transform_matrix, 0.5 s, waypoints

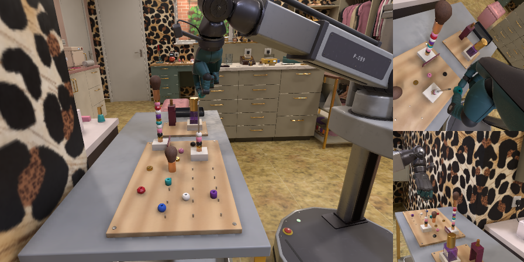R 657 0 180, 0 26 -96, 0 -96 -26, 0, tips 18 33 104, 19 61 104, 7 32 70, -8 28 65, -16 31 56. Base. Camera 808 599 316, -20 -91 -35, -98 22 -2
matrix: 1.000 -0.002 0.001 0.657 -0.003 -0.965 0.263 0.000 0.001 -0.263 -0.965 0.180; gripper: 0.000; thumb: 0.018 0.033 0.104; index: 0.019 0.061 0.104; middle: 0.007 0.032 0.070; ring: -0.008 0.028 0.065; little: -0.016 0.031 0.056
base: 0.000 0.000 0.000

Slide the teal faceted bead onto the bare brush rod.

matrix: 1.000 -0.003 0.001 0.666 -0.003 -0.965 0.263 0.000 0.000 -0.263 -0.965 0.178; thumb: 0.018 0.036 0.102; index: 0.019 0.058 0.102; ring: -0.008 0.028 0.064; little: -0.016 0.031 0.058
